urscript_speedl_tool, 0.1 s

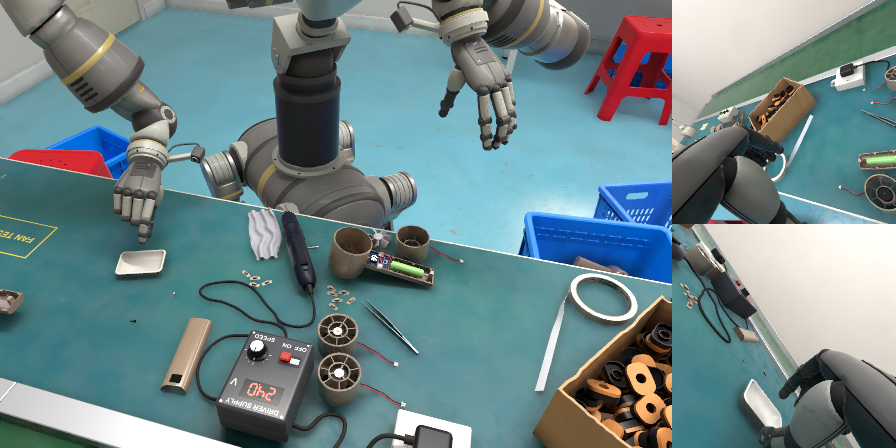R -293 528 582, -12 85 -52, 19 -50 -85, 19, tips 13 17 104, 13 61 105, 5 36 62, -8 33 56, -18 32 50. L 189 349 618, 0 100 0, -49 0 87, 81, tips 13 10 103, 18 -89 104, 3 -90 105, -11 -90 102, -24 -88 86. Camera 1316, 1 65 76, 100 -2 0

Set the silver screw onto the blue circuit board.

speedl(in_tool([-0.009, 0.068, -0.070, 0.00, 0.00, 0.00]), a=5) # right
rq_move(194) # right
set_thumb([0.000, 0.000, 0.000]) # right
set_index([0.000, 0.000, 0.000]) # right
set_middle([0.000, 0.000, 0.000]) # right
set_ring([0.000, 0.000, 0.000]) # right
set_little([0.000, 0.000, 0.000]) # right
speedl(in_tool([0.000, 0.000, 0.000, 0.00, 0.00, 0.00]), a=5) # left
rq_move(0) # left
set_thumb([0.000, 0.000, 0.000]) # left
set_index([0.000, 0.000, 0.000]) # left
set_middle([0.000, 0.000, 0.000]) # left
set_ring([0.000, 0.000, 0.000]) # left
set_little([0.000, 0.000, 0.000]) # left
